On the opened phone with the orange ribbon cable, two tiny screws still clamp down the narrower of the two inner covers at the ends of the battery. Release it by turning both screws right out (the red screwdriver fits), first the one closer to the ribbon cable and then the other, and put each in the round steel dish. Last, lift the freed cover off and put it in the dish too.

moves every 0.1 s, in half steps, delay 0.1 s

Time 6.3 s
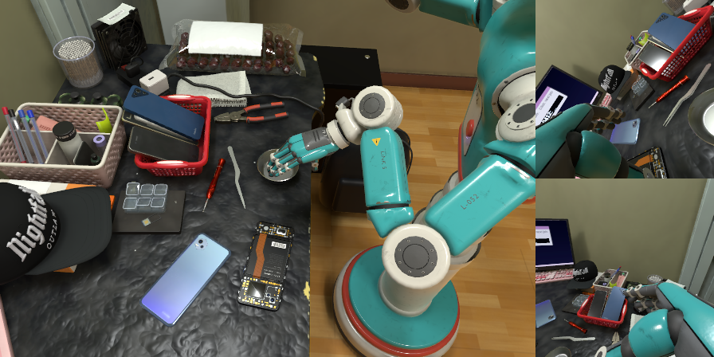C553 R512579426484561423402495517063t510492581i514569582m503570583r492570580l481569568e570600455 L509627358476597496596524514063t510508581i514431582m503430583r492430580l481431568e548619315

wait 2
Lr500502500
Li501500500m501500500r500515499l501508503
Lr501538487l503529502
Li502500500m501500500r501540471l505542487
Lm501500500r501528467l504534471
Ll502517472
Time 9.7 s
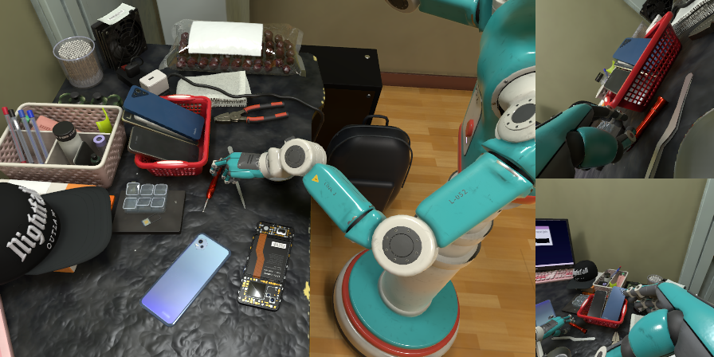C553 R512579426484561423402495517063t510492581i514569582m503570583r492570580l481569568e570600455 L482649369464593508591537479016t515462577i514436583m503436583r493473544l486475542e548623321

hold
L498504499500504500500
L492512499500508500500
L487520499499510502500
L487524501499510502500
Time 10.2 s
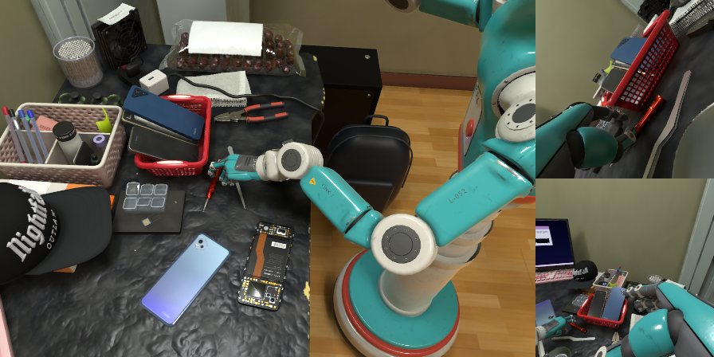C553 R512579426484561423402495517063t510492581i514569582m503570583r492570580l481569568e570600455 L481651369464593510590537476016t515462577i514436583m503436583r493473544l486475542e547623322

L490522503500508500500
L495518502
L497512501
L498508499
L500504500t499502501
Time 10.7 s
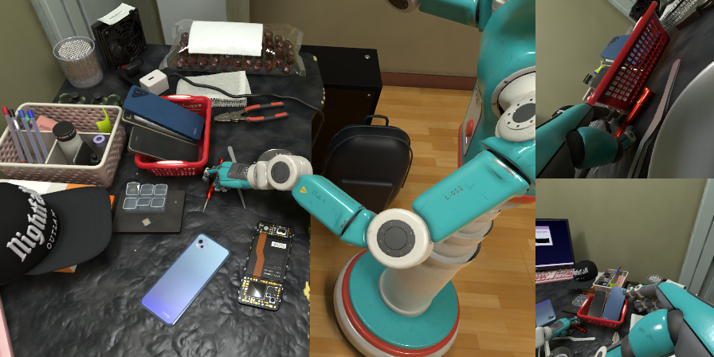C553 R512579426484561423402495517063t510492581i514569582m503570583r492570580l481569568e570600455 L478656369464593511588537472014t516461576i514436583m503436583r493473544l486475542e547624324

Lt498504501
Lt497505502
Lt497505502
Lt497506502i500502500m500504500
Lt497507503i501507501m500506500
Lm500506500
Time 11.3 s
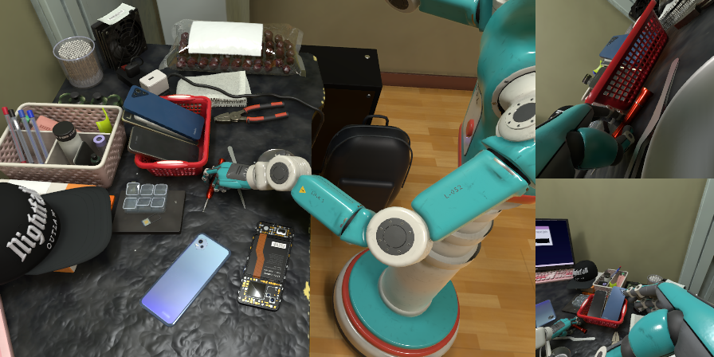C553 R512579426484561423402495517063t510492581i514569582m503570583r492570580l481569568e570600455 L478656370464593511588537472011t514461574i514440583m503440583r493473544l486475542e547624324

Lt497506504i500507500m500506500
Lt497505504i500506500m500505500
Lt498502503i499506500m500505500
Lt498500502i500506500m500505500
Lt498499502i500506500m499506500
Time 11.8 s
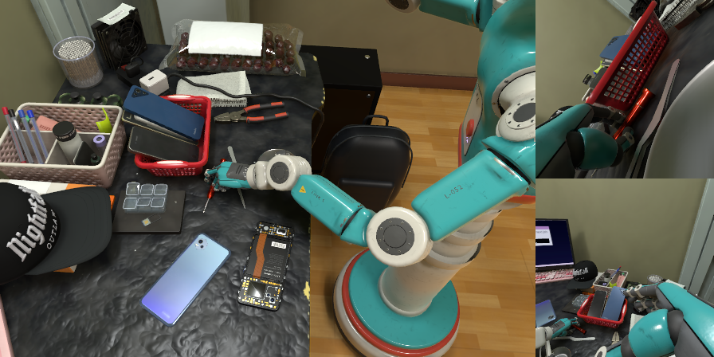C553 R512579426483561423402495517063t510492581i514569582m503570583r492570580l481569568e570600455 L478656370464593511588538472007t513461576i514444584m503444583r493473544l486475542e547624324

Li500506500m499506499
Lt498500502
Lt497502502m500506499
Lt497504502m501506499
Lt499503501
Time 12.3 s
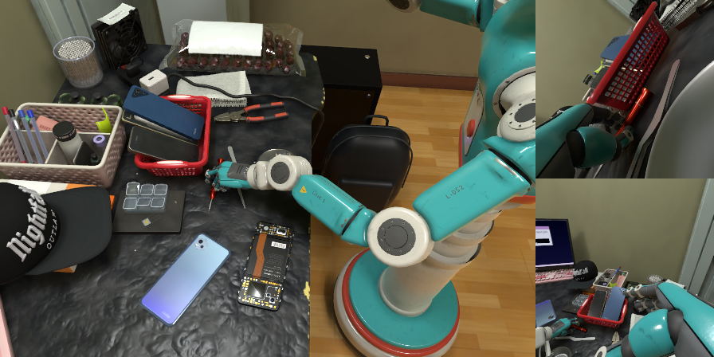C553 R512579426484561423402495517063t510492581i514569582m503570583r492570580l481569568e570600455 L478656369464593512588538472005t514460577i514444584m502446583r493473544l486475542e547624324

Lt499502501m502505499
Lm502505499
L505500498t498501501
L508494497e496494494
L515484495500496500500m500504499e499492487
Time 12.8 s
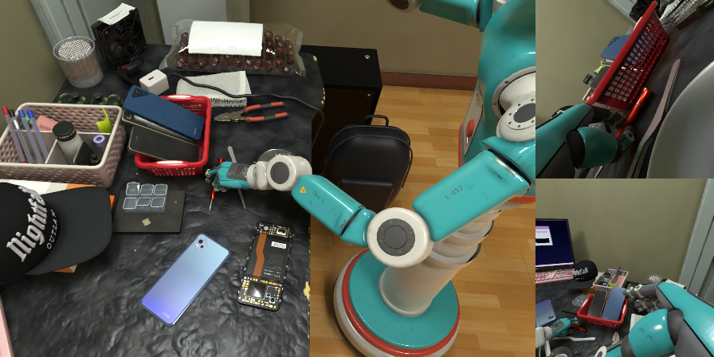C553 R512579426484561423402495517063t510492581i514569582m503570583r492570580l481569568e570600455 L479655369464593511588537472007t514463578i514446584m504447583r493473544l486475542e546623324

L524472492500492500500i500504500m499504499e504496484
L537472488501478498500t499496498i500501500m498503499
L546476485501460496500t500494497m498501499
L554482482501442496500i500501500m498500500
L559488480501428496500t500496498i500503500m499499500
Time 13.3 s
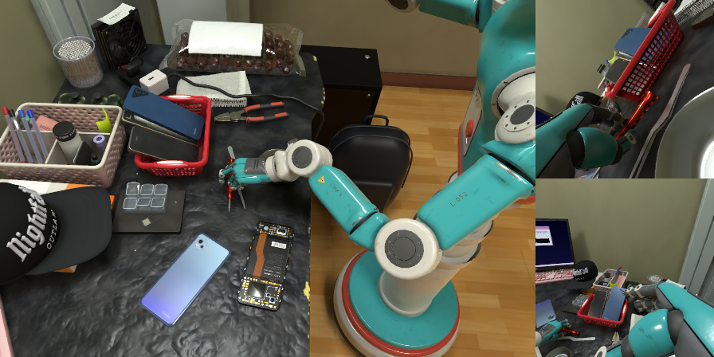C553 R512579426484561423402495517063t510492581i514569582m503570583r492570580l481569568e570600455 L488650366464593502593536498007t513463578i514445584m501447582r493473544l486475542e550626321

L562490479502422494500
L562492479502422494500e503522548
L557492481500424494500t499498499m502501500
L549492482501428496500m502502500e509522561
L542502484501438496500t498499500e534536573
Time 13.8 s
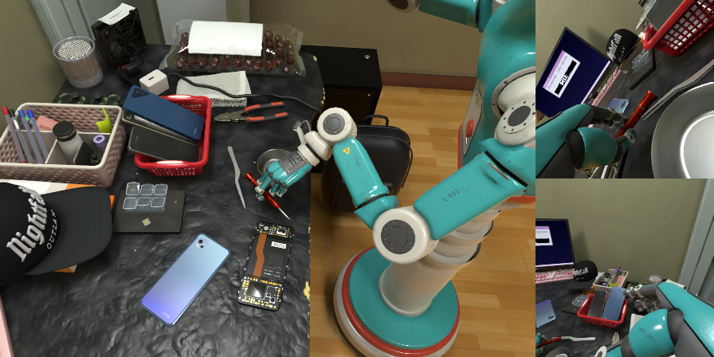C553 R512579426484561423402495517063t510492581i514569582m503570583r492570580l481569568e570600455 L503647360474595482574532559008t513463578i514445584m502445583r493473544l486475542e553633333

L535516486500452496500t498499500m502503500e545534568
L524526488500470496500m502504500e537524548
L511530494499486497500e524514526
L503528497
L501518498
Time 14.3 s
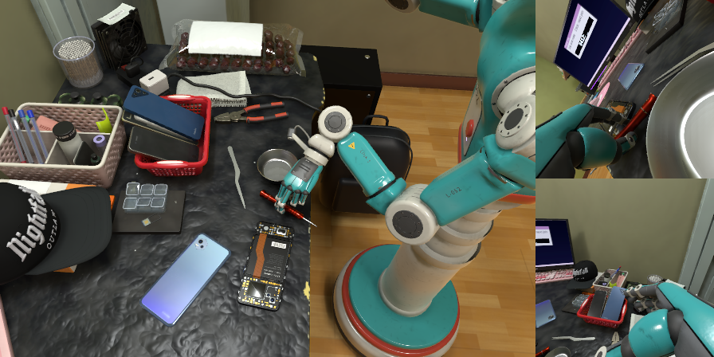C553 R512579426484561423402495517063t510492581i514569582m503570583r492570580l481569568e570600455 L508654358482595476558530576009t511465580i514447584m504447583r493473544l486475542e562639344

hold
Li500503500m498500499
L501502498t499499500m498499499
Lm498499499
Lt499500500m498501499
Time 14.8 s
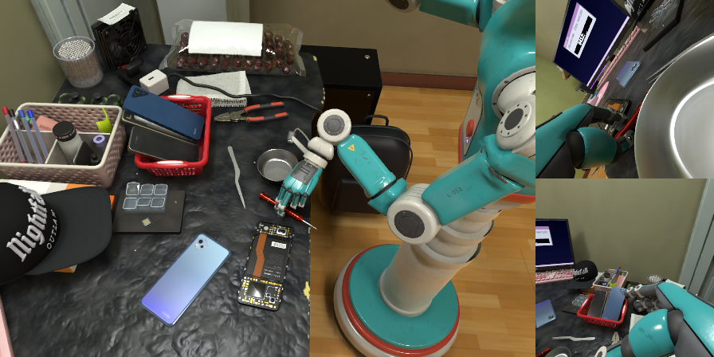C553 R512579426483561423402495517063t510492581i514569582m503570583r492570580l481569568e570600455 L508655358482595476558530576008t511463579i514446584m502444582r493473544l486475542e562639344

Li500504500m498503499
Lt499504500i500496500m499495500
Li500494499m501494500
Lt498505500i500493499m502494500
Lt498506501m502494500
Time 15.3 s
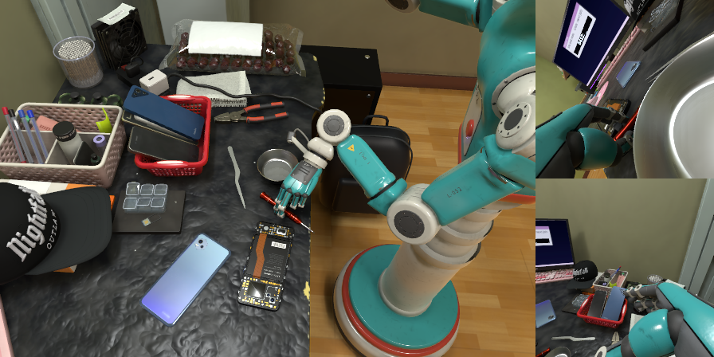C553 R512579426484561423402495517063t510492581i514569582m503570583r492570580l481569568e570600455 L508655358482595476558530576014t511465577i514441583m502440582r493473544l486475542e562639344

Lt498506502i500500501m501496500
Lt498506503i500502501m500498501
Lt498504503i500501500m499500500
Lt499502503i500498500
Lt499500502
Li500499500
Li500501500
